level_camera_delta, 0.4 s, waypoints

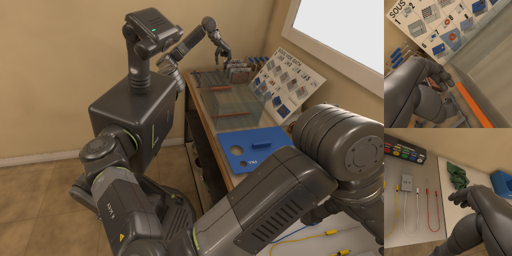R 273 355 149, 0 100 0, 95 0 -32, 96, tips 15 -12 123, 21 106 124, 4 106 125, -13 107 122, -28 104 102. L 190 506 1163, -7 100 -2, -100 -7 -4, 28, tips 15 -25 124, 24 -68 125, 6 -69 125, -10 -40 66, -22 -39 60. Base. Camera 719, 2 66 75, 100 -4 0

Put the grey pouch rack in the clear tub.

R500500500 L464566635501485503501t500500500i500500499m501501500r500500500l500500500
